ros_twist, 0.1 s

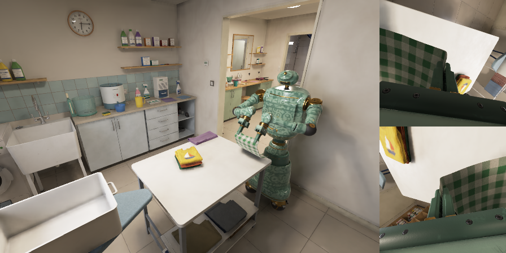R 607 -80 1001, 58 -1 -82, -82 -1 -58, 3. L 613 83 993, 59 -1 -81, 81 1 59, 3. Base. Camera 1729 707 1637, -56 -73 -40, -79 62 -2

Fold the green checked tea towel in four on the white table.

right_twist: {linear: {x: 0.064, y: -0.002, z: -0.040}, angular: {x: 0.03, y: -0.17, z: 0.04}}
right_gripper: {position: 0.001}
left_twist: {linear: {x: 0.065, y: 0.003, z: -0.037}, angular: {x: 0.00, y: -0.14, z: 0.00}}
left_gripper: {position: 0.001}
cmd_vel: {linear: {x: 0.000, y: 0.000}, angular: {z: 0.00}}
